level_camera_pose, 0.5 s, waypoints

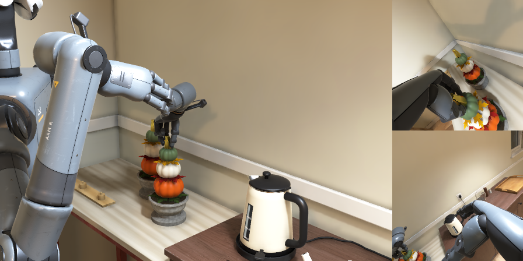R -114 210 943, 1 53 85, 99 10 -8, 96, tips 17 -13 122, 29 106 123, 6 107 125, -18 107 121. L -91 532 1585, -1 100 -1, 61 0 -80, 22, tips 17 -28 124, 25 -66 125, 6 -67 124, -13 -40 66. Base. Camera 833, 0 29 96, 100 -1 0
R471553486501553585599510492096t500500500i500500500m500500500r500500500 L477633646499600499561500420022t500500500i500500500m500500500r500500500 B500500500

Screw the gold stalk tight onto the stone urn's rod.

R472553486 L477633646499600499490499400005t501491498i500504498m500505498r500500494
